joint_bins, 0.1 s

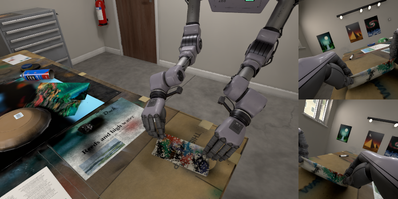R joints 32 -12 58 16 -28 -7, 727 -82 55, 40 38 -84, 90 0 43, 0, tips 15 37 126, 21 50 126, 5 48 126, -11 47 121, -28 49 110. L joints 32 -12 58 15 -27 -6, 727 87 56, 41 -37 -84, -90 -1 -43, 0, tips 15 -38 125, 21 -51 126, 5 -49 126, -11 -47 122, -28 -48 109. Torso joints 514. Base. Camera 1151 152 552, -69 -44 -57, -50 86 -6

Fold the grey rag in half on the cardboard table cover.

121 130 134 145 128 116 0 128 128 128 128 128 128 128 128 128 128 128 128 128 128 128 121 130 134 143 127 117 0 128 128 128 128 128 128 128 128 128 128 128 128 128 128 128 128 128 128 128
